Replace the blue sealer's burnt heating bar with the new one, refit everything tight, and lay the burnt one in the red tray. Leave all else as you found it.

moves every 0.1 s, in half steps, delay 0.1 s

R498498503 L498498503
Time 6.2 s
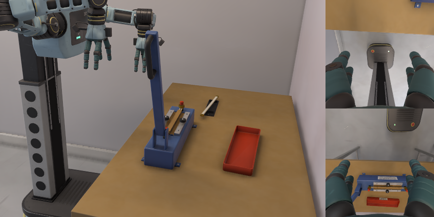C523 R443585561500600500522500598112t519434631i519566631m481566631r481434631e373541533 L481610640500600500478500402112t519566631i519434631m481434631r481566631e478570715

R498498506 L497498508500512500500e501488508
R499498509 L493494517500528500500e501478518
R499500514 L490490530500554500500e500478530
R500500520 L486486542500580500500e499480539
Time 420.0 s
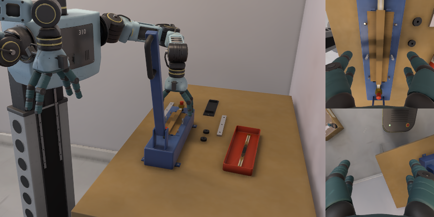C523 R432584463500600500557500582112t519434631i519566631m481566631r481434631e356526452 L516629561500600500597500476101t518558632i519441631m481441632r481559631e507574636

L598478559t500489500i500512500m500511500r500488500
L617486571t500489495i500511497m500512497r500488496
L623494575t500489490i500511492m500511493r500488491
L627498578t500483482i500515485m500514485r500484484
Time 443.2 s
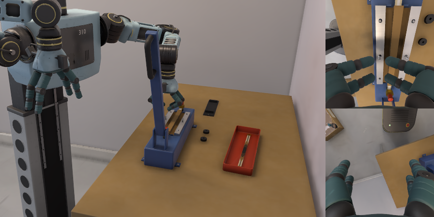C523 R432584463500600500557500582112t519434631i519566631m481566631r481434631e356526452 L506631561501600500597499474017t519516609i519484609m481484609r481517609e506575637

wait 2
L499498502t500501501i500499501m500499501r500500501
Lt500507509i500493509m500493509r500506509
Lt500521520i500477520m500477520r500522520
Lt500537521i500461521m500461521r500539521
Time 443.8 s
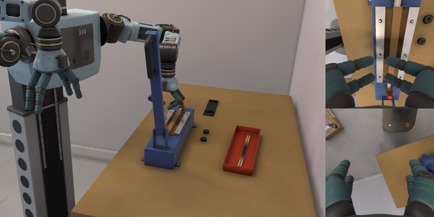C523 R432584463500600500557500582112t519434631i519566631m481566631r481434631e356526452 L506630561500600500597500474020t519519611i519482611m481482611r481518611e506575637

Lt500540512i500459513m500459513r500541513
Li500473505m500473505r500527505
Lt500513499i500485499m500485499r500516499
Lr500507499
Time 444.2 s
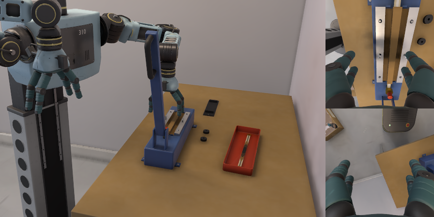C523 R432584463500600500557500582112t519434631i519566631m481566631r481434631e356526452 L506630561500600500597500474105t519562632i519440632m481440632r481559632e506575637

Li500497499
L503496502t500493500i500507500m500506500r500493500
L519484504497500500500t500488500i500512500m500512500r500488500
L543474509494500501500t500489500i500512500m500512500r500489500
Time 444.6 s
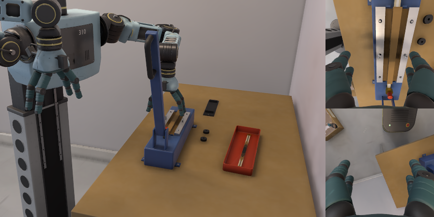C523 R432584463500600500557500582112t519434631i519566631m481566631r481434631e356526452 L507630561500600500597500474112t519564631i519436631m481436631r481564631e506575637

L571470515492500501500t500489500i500511500m500511500r500489500
L597472519492500501500t500489500i500511500m500511500r500489500
L615484522492500501500t500489500i500511500m500511500r500489500
L621498524492500501500t500489500i500511500m500511500r500489500
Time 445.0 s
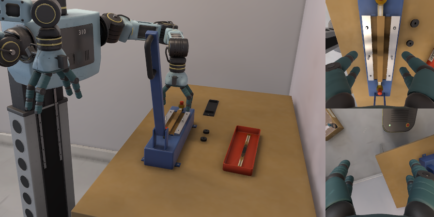C523 R432584463500600500557500582112t519434631i519566631m481566631r481434631e356526452 L517625563499600497597500474082t519549631i519451631m481451631r481550632e505572640

L617520523490500503500t500489500i500511500m500511500r500489500
L608542522490500500500t500489500i500511500m500511500r500489500
L586568518491500499500t500488500i500511500m500511500r500489500
L564590514494500498500t500490500i500512500m500512500r500488500
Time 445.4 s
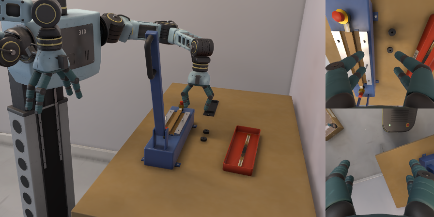C523 R432584463500600500557500582112t519434631i519566631m481566631r481434631e356526452 L538628567496600491597501474055t519535631i519464632m481463632r481537632e505572640

L536602509t500494500i500505500m500505500r500495500
L518602506498500499500i500505499m500506499r500494499
L504582501t500496499i500506499m500506499r500494499
L499558502t500493498i500511497m500511497r500489497
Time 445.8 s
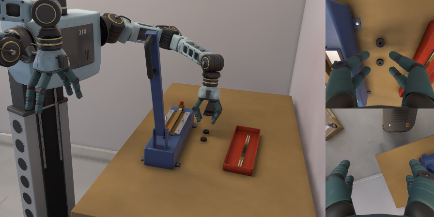C523 R432584463500600500557500582112t519434631i519566631m481566631r481434631e356526452 L547644569496599488596501474036t519525632i519473631m481473631r481528632e506577637

L497532500t500500499i500501500m500501500r500499500
Lt500502501
hold
L497500500
